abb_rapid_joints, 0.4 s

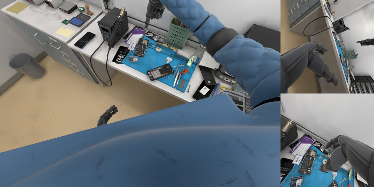R joints 64 23 -47 79 24 -96 81, 660 -221 972, 6 19 -98, 71 -70 -9, 41, tips 17 7 124, 27 85 125, 6 44 75, -13 40 66. L joints -20 33 -42 100 23 22 96, 266 70 770, 24 -97 8, -91 -19 37, 96, tips 17 13 122, 29 -106 124, 6 -107 125, -18 -107 121. Torso joints 375. Head -15 66. Camera 109 -15 1354, 39 -11 -92, -26 -97 0
T_ROB_R: MoveAbsJ [64.5,23.0,-47.4,79.2,24.1,-96.1,80.5], vmax, fine, tool0;
T_ROB_R: g_MoveTo 41.3;
T_ROB_R: Set_thumb [16.8,6.8,123.7];
T_ROB_R: Set_index [27.1,85.5,125.1];
T_ROB_R: Set_middle [5.6,43.7,75.1];
T_ROB_R: Set_ring [-13.1,40.3,66.4];
T_ROB_L: MoveAbsJ [-20.1,33.5,-41.7,100.0,23.2,21.8,95.7], vmax, fine, tool0;
T_ROB_L: g_MoveTo 96.0;
T_ROB_L: Set_thumb [16.9,12.6,122.0];
T_ROB_L: Set_index [29.1,-105.9,123.5];
T_ROB_L: Set_middle [5.6,-106.9,124.6];
T_ROB_L: Set_ring [-18.0,-107.0,121.0];
Set_torso [374.8];
Set_head [-15.0,66.1];

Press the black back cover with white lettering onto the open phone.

T_ROB_R: MoveAbsJ [61.3,20.7,-40.5,82.2,18.2,-98.9,77.0], vmax, fine, tool0;
T_ROB_R: g_MoveTo 41.2;
T_ROB_R: Set_thumb [17.0,7.5,123.7];
T_ROB_R: Set_index [27.0,85.7,125.1];
T_ROB_R: Set_middle [5.6,43.7,74.8];
T_ROB_R: Set_ring [-13.1,40.0,67.2];
T_ROB_L: MoveAbsJ [-18.6,34.5,-43.9,99.8,27.4,23.6,91.4], vmax, fine, tool0;
Set_torso [332.8];
Set_head [-15.1,66.1];
